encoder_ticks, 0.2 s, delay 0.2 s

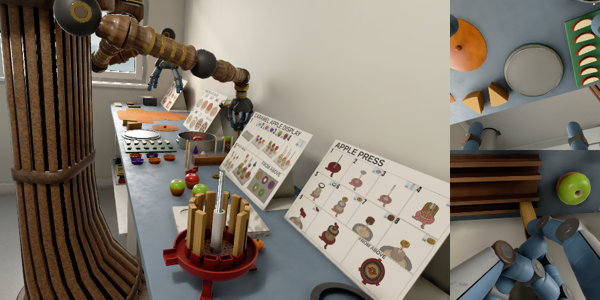R joints -29 75 -80 40 72 -72 3, 644 435 123, 7 20 -98, 40 89 21, 0, tips 0 34 120, 18 -1 180, -2 19 181, 18 0 148. L joints -49 -66 103 139 83 -116 138, 216 602 286, 0 0 -100, 71 -71 0, 195, tips 0 110 179, 110 0 179, 0 -110 179, -110 0 179. Torso joints 447. Base. Camera 495 -1229 479, 5 96 -28, 100 -2 9
1715,2896,1141,2508,2869,1224,2081,0,0,34,120,18,-1,180,-2,19,181,18,0,148,1494,1294,3223,3631,2994,730,3622,195,0,110,179,110,0,179,0,-110,179,-110,0,179,447,0,0,2048

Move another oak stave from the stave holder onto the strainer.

1715,2896,1141,2507,2869,1224,2081,0,0,34,120,9,5,176,4,10,177,18,0,146,1494,1294,3223,3631,2994,730,3622,195,0,110,179,110,0,179,0,-110,179,-110,0,179,447,0,0,2048
